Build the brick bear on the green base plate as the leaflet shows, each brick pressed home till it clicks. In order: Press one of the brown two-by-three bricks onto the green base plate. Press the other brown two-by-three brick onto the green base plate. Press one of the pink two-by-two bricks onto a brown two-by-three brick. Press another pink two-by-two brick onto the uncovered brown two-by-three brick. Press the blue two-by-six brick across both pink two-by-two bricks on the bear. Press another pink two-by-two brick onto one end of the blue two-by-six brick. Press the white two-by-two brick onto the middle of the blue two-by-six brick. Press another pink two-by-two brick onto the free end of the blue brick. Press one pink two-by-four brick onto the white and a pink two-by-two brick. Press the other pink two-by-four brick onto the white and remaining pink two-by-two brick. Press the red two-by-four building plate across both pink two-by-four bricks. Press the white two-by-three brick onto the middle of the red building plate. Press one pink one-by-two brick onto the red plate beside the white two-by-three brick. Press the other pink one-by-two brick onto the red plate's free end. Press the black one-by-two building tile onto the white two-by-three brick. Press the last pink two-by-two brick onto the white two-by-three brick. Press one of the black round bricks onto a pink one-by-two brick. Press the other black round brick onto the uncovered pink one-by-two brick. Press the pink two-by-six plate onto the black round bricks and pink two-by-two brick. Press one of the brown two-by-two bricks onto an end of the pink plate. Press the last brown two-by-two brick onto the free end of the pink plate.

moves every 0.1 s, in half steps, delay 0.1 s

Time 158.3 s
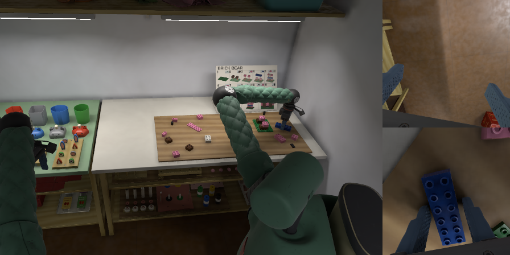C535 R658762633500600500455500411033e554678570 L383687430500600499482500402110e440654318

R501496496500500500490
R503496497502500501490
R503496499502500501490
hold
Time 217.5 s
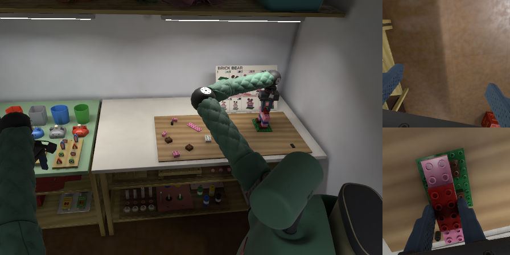C535 R626736636501600500400501490031e528676559 L383687430500600499482500402110e440654318

R501506498
R501512498
R501518496
R501524496
R501528496
R501528496
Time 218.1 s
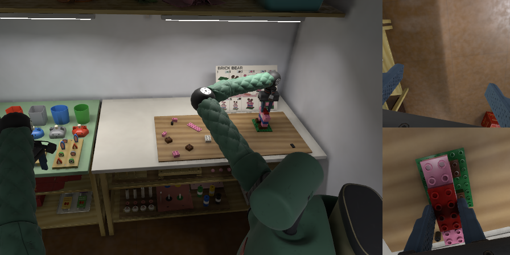C535 R626737636501600501400501490031e528676559 L383687430500600500482500402110e440654318

R501530496
hold
hold
R501514498
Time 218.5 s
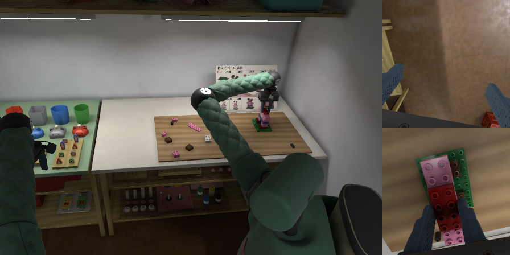C535 R626737636501600501400501490031e528677560 L383687430500600500482500402110e440654319

R503500499499500502514
R501498498
R501496496
hold
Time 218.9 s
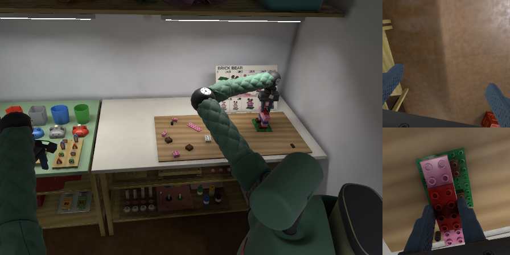C535 R626737637501600501400501490037e528677560 L383687431500600499482499402110e440654319

R502490494
R501478496
R499466497500500500505
R492454493e489486491
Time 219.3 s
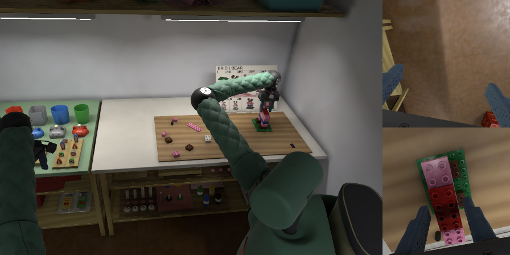C535 R627736636500600501400500490045e528676559 L383687430500600499482500402110e440654318

R478450485
R450458474
R427472462
R413490454
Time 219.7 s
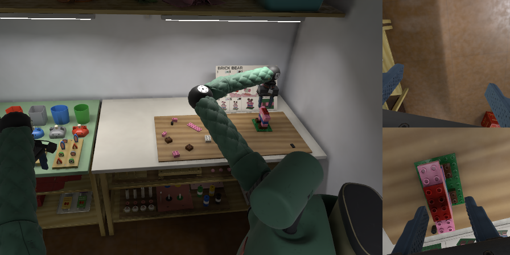C535 R621727633500600501400501490050e523672555 L384686430500600499482499402110e440654318

R407502452
R409510453
R408516450497502501500
R408520450e421512434
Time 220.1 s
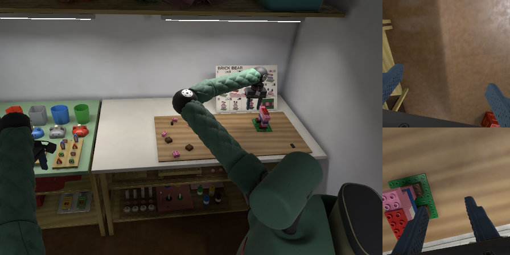C535 R601727624501600501400501490050e505672544 L383687430500600499482499402110e440653318

R409520453
R411522453
R410526451
R410530451
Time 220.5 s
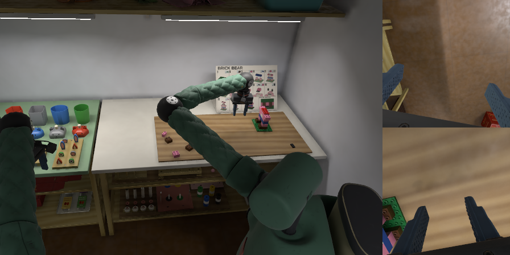C535 R581732614500600500400500491050e490674529 L383687430500600499482499402110e440654318

R413530454
R413532454
R413534454
R417538456e449526423
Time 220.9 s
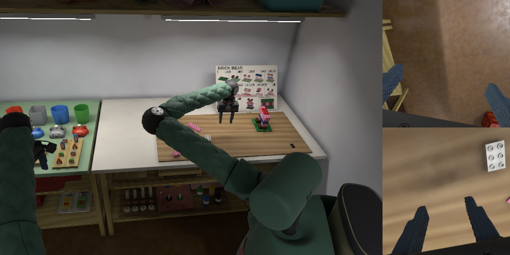C535 R562740604501600500400501491050e476679513 L383687430500600499482499402110e440653318

R423540460
R438540466
R454538475499502502500
R474530485
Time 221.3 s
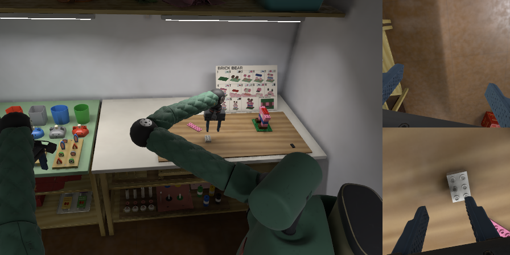C535 R545749595501600500400501491050e467684499 L383687430500600499482500402110e440653318

R490520492
R500510496
hold
hold
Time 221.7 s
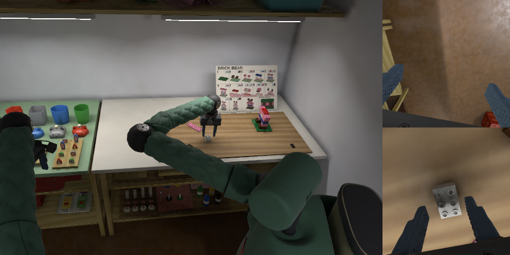C535 R541755593500600499400500492050e465687496 L383687430500600499482499402110e440653318

hold
R500510500
R498526499
R500528500
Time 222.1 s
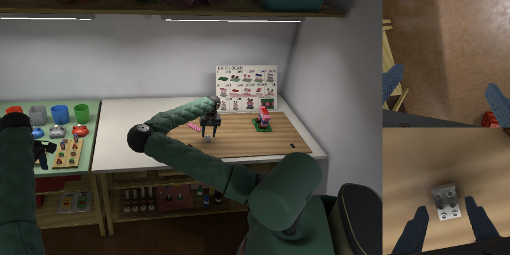C535 R541756593500600500400500492050e465687496 L383687430500600499482500402110e440653318

R501522498500498500500
R501510498
R501502498502500501500
hold
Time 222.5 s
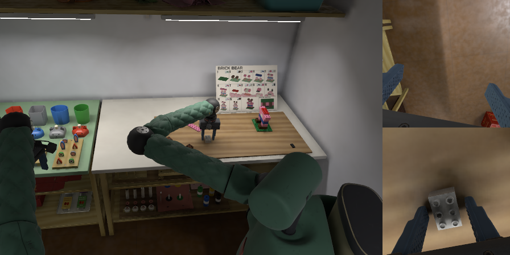C535 R540761593500600500400500491050e465690496 L383687430500600499482499402110e440653318

R503496497500500500460
R503496499500500500460
R501496498500500500460
R501496498500500500467
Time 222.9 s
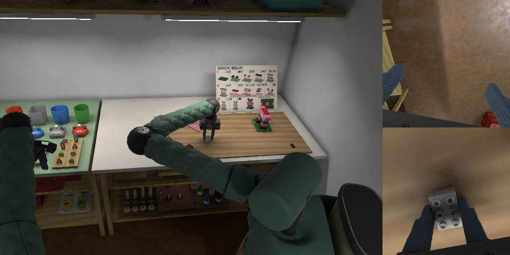C535 R541761593500600500400500491031e465690496 L383687430500600499482499402110e440653318

hold
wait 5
R503480499
R504462500500502500500
R516450504500512500500
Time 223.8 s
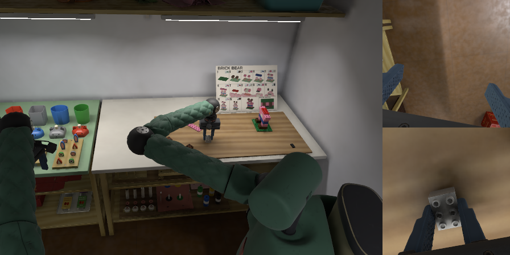C535 R541760593500600500400500491031e465690496 L383687430500600499482499402110e440653318

R532444513500524500500
R549442522500532500500
R558448528500534500500
R565454531500536500500e529486551
